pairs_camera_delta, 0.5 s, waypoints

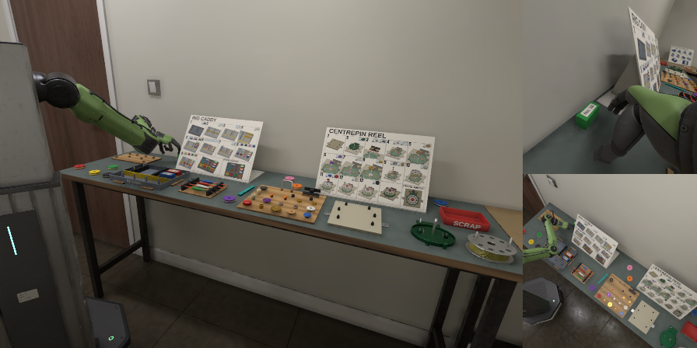R -496 -123 1527, 12 75 65, 99 -3 -15, 78, tips 15 0 124, 24 93 125, 7 93 125, -10 40 66. Base. Camera 455, 3 -95 -32

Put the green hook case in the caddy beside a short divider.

position x=+51 y=-24 z=+51 rotation rx=+4.4 ry=+6.1 rz=+6.3 grip=-1 thumb thumb_x=+0 thumb_y=+0 thumb_z=+0 index index_x=+0 index_y=+0 index_z=+0 middle middle_x=+0 middle_y=+0 middle_z=+0 ring ring_x=+0 ring_y=+0 ring_z=+0 | base forward=+0 left=+0 turn_left=+0.0
